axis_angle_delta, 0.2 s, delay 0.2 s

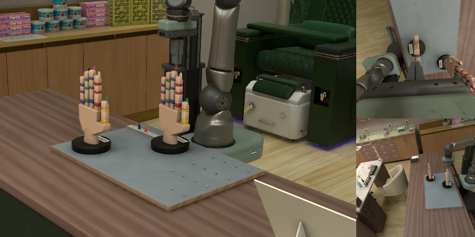R 177 -333 299, 0 0 -100, -12 -99 0, 1. Base. Camera 1435 -1541 670, -68 66 -30, 69 72 3

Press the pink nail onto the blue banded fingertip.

position: 0.0 0.0 -0.8; rotation: 0.00 0.00 -1.00 0.5; gripper: 0.0
